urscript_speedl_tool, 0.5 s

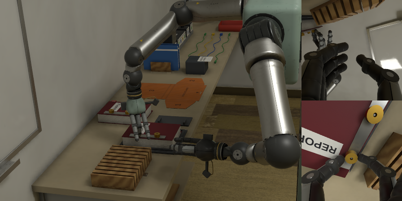R -108 881 1843, 1 100 -6, 24 -6 -97, 23, tips 0 -23 144, 23 101 130, 0 18 147, -23 101 130. L 39 818 1568, -90 7 44, -43 -37 -82, 15, tips 0 18 144, 23 -15 146, 0 -15 146, -23 -15 146. Base. Camera 956, -2 38 93, 100 6 0

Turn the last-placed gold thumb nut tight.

speedl(in_tool([-0.001, 0.000, 0.001, 0.00, -0.02, 0.41]), a=5) # right
rq_move(254) # right
set_thumb([0.000, 0.058, -0.029]) # right
set_index([0.000, -0.024, 0.019]) # right
set_middle([0.000, -0.078, -0.053]) # right
set_ring([0.000, -0.022, 0.018]) # right
speedl(in_tool([0.000, 0.000, 0.000, 0.00, 0.00, 0.00]), a=5) # left
rq_move(225) # left
set_thumb([0.000, 0.000, 0.000]) # left
set_index([0.000, 0.000, 0.000]) # left
set_middle([0.000, 0.000, 0.000]) # left
set_ring([0.000, 0.000, 0.000]) # left
set_base([0.000, 0.000, 0.000])
